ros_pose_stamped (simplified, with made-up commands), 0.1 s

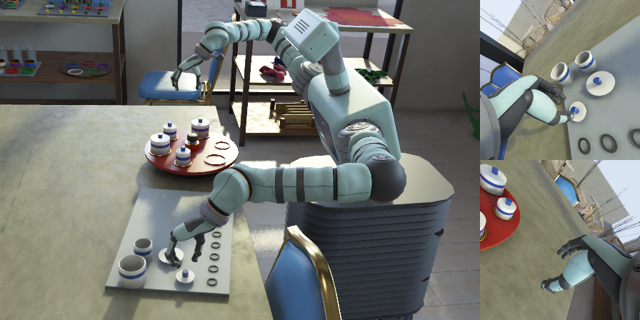R 558 -332 151, 0 0 -100, 100 9 0, 57, tips 13 4 105, 17 74 105, 3 74 105. L 611 469 66, 0 0 -100, -98 -19 0, 25, tips 13 -20 105, 18 -58 106, 3 -58 106. Base. Camera 675 1303 765, -17 -86 -48, -99 16 7
right_pose: {position: {x: 0.5577, y: -0.3323, z: 0.1511}, orientation: {x: 0.675, y: 0.738, z: 0.000, w: 0.001}}
right_gripper: {position: 0.0571}
right_thumb: {thumb_x: 0.0132, thumb_y: 0.0043, thumb_z: 0.1045}
right_index: {index_x: 0.0175, index_y: 0.0743, index_z: 0.1054}
right_middle: {middle_x: 0.0031, middle_y: 0.0738, middle_z: 0.1050}
left_pose: {position: {x: 0.6109, y: 0.4686, z: 0.0663}, orientation: {x: -0.771, y: 0.637, z: 0.000, w: 0.001}}
left_gripper: {position: 0.0248}
left_thumb: {thumb_x: 0.0128, thumb_y: -0.0205, thumb_z: 0.1047}
left_index: {index_x: 0.0180, index_y: -0.0579, index_z: 0.1056}
left_middle: {middle_x: 0.0032, middle_y: -0.0579, middle_z: 0.1055}
base: {forward: 0.0000, left: 0.0000, turn_left: 0.000}

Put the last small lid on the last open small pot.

right_pose: {position: {x: 0.5579, y: -0.3322, z: 0.1510}, orientation: {x: 0.675, y: 0.738, z: 0.000, w: 0.001}}
right_gripper: {position: 0.0574}
right_thumb: {thumb_x: 0.0132, thumb_y: 0.0036, thumb_z: 0.1045}
right_index: {index_x: 0.0174, index_y: 0.0741, index_z: 0.1054}
right_middle: {middle_x: 0.0031, middle_y: 0.0741, middle_z: 0.1050}
left_pose: {position: {x: 0.6111, y: 0.4685, z: 0.0425}, orientation: {x: -0.770, y: 0.637, z: 0.000, w: 0.001}}
left_gripper: {position: 0.0181}
left_thumb: {thumb_x: 0.0128, thumb_y: -0.0245, thumb_z: 0.1037}
left_index: {index_x: 0.0180, index_y: -0.0549, index_z: 0.1045}
left_middle: {middle_x: 0.0032, middle_y: -0.0559, middle_z: 0.1045}
